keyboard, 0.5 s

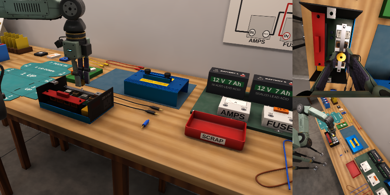R -229 314 743, 0 100 0, 34 0 94, 23. Base. Camera 1209, 1 45 89, 100 -3 0

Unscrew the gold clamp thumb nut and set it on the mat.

> d42 r16 w59 e46 x23
